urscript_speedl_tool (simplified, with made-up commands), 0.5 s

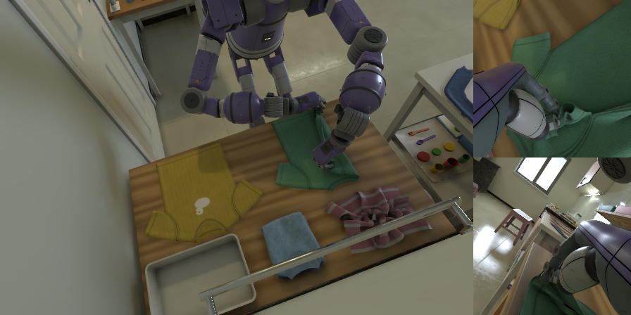R 222 841 689, 47 87 16, 82 -50 27, 0, tips 14 55 118, 22 43 121, 3 60 127, -12 49 122. L 229 836 453, 36 93 11, 88 -38 30, 0, tips 16 -47 122, 23 -57 127, 3 -51 124, -12 -48 122. Base. Camera 872, -10 86 50, 99 11 0

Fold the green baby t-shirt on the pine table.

right: speedl(in_tool([0.000, 0.001, 0.001, 0.00, 0.00, 0.00]), a=5)
right: rq_move(255)
right: set_thumb([0.000, 0.000, 0.000])
right: set_index([0.000, 0.000, 0.000])
right: set_middle([0.000, 0.000, 0.000])
right: set_ring([0.000, 0.000, 0.000])
left: speedl(in_tool([0.001, 0.003, 0.001, 0.01, 0.00, 0.01]), a=5)
left: rq_move(255)
left: set_thumb([0.000, 0.000, 0.000])
left: set_index([0.000, 0.000, 0.000])
left: set_middle([0.000, 0.000, 0.000])
left: set_ring([0.000, 0.000, 0.000])
set_base([0.000, 0.000, 0.000])
